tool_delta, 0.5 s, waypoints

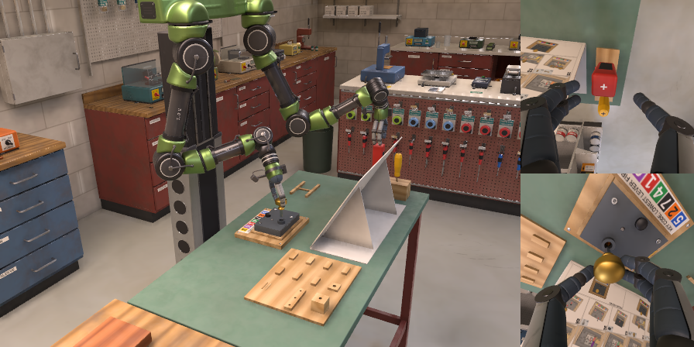R 55 755 1585, 21 98 4, -22 1 98, 34, tips 0 -24 145, 12 27 147, -12 26 146. L 498 647 1953, 3 100 -1, 50 -1 86, 76, tips 0 47 145, 12 -46 146, -12 -46 146. Base. Camera 1760, -1 38 93, 100 3 0

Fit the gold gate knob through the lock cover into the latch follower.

R502502509499500500485t500522492i500480494m500481494 L500500500500500500501t500500500i500500500m500499500 B500500500
